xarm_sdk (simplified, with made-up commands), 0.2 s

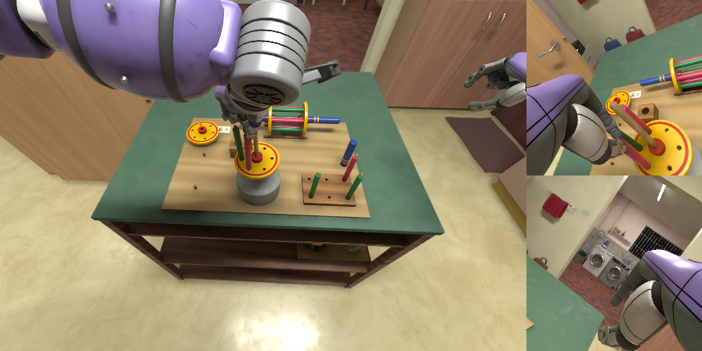R 597 -411 274, 55 15 -82, 79 21 57, 17, tips 15 24 124, 15 69 125, 6 44 74, -10 40 66. L 483 51 254, 6 1 -100, -86 -51 -6, 0, tips 16 -38 124, 16 -55 126, 6 -45 65, -10 -42 58. Base. Head 3 53. Camera 159 4 548, 60 3 -80, 5 -100 0
right.set_servo_cartesian([596.5, -411.4, 274.3, 145.1, -0.1, 104.8])
right.set_gripper_position(155)
right.move_thumb(14.7, 24.1, 124.4)
right.move_index(15.0, 69.2, 125.3)
right.move_middle(6.1, 43.9, 74.4)
right.move_ring(-9.7, 40.1, 66.3)
left.set_servo_cartesian([483.2, 51.0, 254.3, -176.7, -1.1, -59.3])
left.set_gripper_position(0)
left.move_thumb(15.5, -37.8, 124.1)
left.move_index(16.2, -55.1, 125.6)
left.move_middle(6.5, -44.8, 64.9)
left.move_ring(-9.8, -41.9, 58.0)
base.move(0.0, 0.0, 0.0)
head.move(2.9, 53.4)

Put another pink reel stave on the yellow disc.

right.set_servo_cartesian([596.7, -411.4, 274.3, 145.1, -0.1, 104.8])
right.set_gripper_position(158)
right.move_thumb(14.5, 23.8, 124.5)
right.move_index(14.8, 69.5, 125.3)
right.move_middle(6.0, 43.9, 73.7)
right.move_ring(-9.7, 40.1, 66.5)
left.set_servo_cartesian([481.8, 51.9, 252.4, -176.4, -1.6, -59.3])
left.set_gripper_position(2)
left.move_thumb(17.4, -48.3, 120.1)
left.move_index(18.2, -45.0, 121.5)
left.move_middle(6.5, -44.8, 63.9)
left.move_ring(-9.8, -42.9, 57.0)
base.move(0.0, 0.1, 0.0)
